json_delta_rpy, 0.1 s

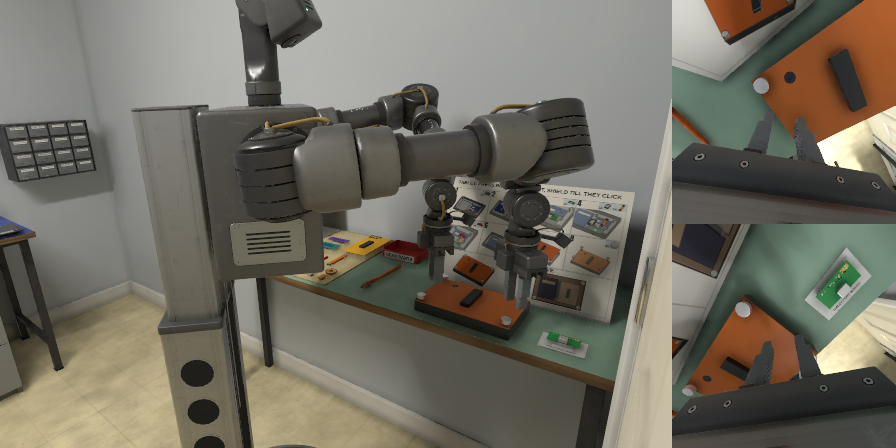R 551 -63 866, 0 0 -100, 10 -100 0, 30. L 429 91 866, 0 0 -100, -5 -100 0, 30. Base. Camera 83 -805 1299, 11 95 -30, 99 -13 -4

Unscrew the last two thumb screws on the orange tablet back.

{"right": {"position": {"x": 3.5, "y": 3.3, "z": 0.2}, "rotation": {"roll": 0.1, "pitch": 0.1, "yaw": -11.4}}, "left": {"position": {"x": -3.6, "y": -3.2, "z": 0.3}, "rotation": {"roll": -0.2, "pitch": 0.1, "yaw": -12.1}}}
